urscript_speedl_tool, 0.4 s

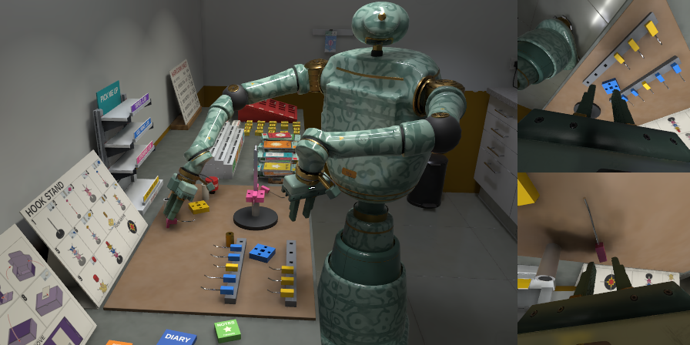R -284 690 1323, -45 86 -26, 49 0 -87, 30. L 109 558 1070, -12 97 23, -90 0 -44, 30. Base. Camera 1549, 0 38 92, 100 0 0

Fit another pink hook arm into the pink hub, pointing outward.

speedl(in_tool([0.057, 0.000, 0.024, 0.00, 0.00, 0.00]), a=5) # right
rq_move(186) # right
speedl(in_tool([0.000, 0.000, 0.000, 0.00, 0.00, 0.00]), a=5) # left
rq_move(186) # left
set_base([0.000, 0.000, 0.000])
